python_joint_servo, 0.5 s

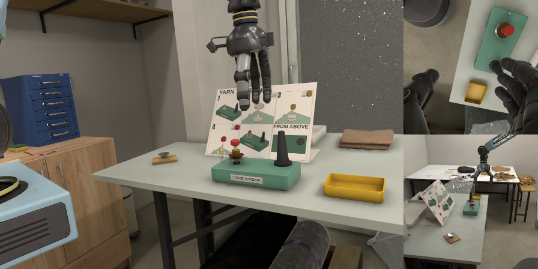R joints 23 16 13 106 -5 58 -32, 640 -117 259, 0 0 -100, 91 42 0, 106, tips 0 -70 176, 30 60 178, 0 60 178, -30 60 178. Torso joints 497. Camera 43 -577 321, 66 73 -19, 72 -68 -10
arm.servo_j([0.394, 0.284, 0.233, 1.854, -0.079, 1.012, -0.565])
arm.gripper.move(0.106)
arm.move_thumb(0.000, -0.070, 0.176)
arm.move_index(0.030, 0.060, 0.178)
arm.move_middle(0.000, 0.060, 0.178)
arm.move_ring(-0.030, 0.060, 0.178)
torso.move(0.497)

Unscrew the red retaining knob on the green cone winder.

arm.servo_j([0.250, 0.303, 0.109, 1.852, -0.039, 0.988, 0.209])
arm.gripper.move(0.068)
arm.move_thumb(0.000, -0.051, 0.176)
arm.move_index(0.030, 0.038, 0.178)
arm.move_middle(0.000, 0.038, 0.178)
arm.move_ring(-0.030, 0.038, 0.178)
